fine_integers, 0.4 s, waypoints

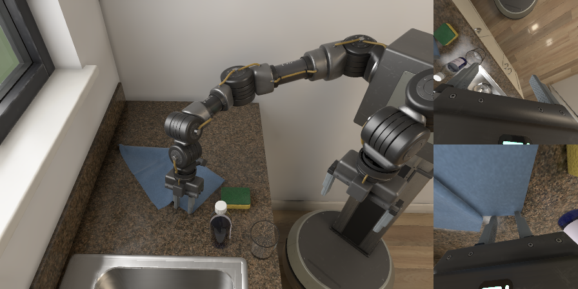R 677 -405 16, 23 13 -97, -39 92 3, 38. L 527 -3 308, 0 0 -100, 0 100 0, 110. Camera 974 50 850, -49 -50 -72, -72 69 1
67737,-40506,1607,-5751,28290,1167,3776,52694,-303,30815,0,31409,1,11000

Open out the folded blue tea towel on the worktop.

67292,-39520,1331,-5801,28259,911,5992,52761,-348,30780,0,31415,2,11000
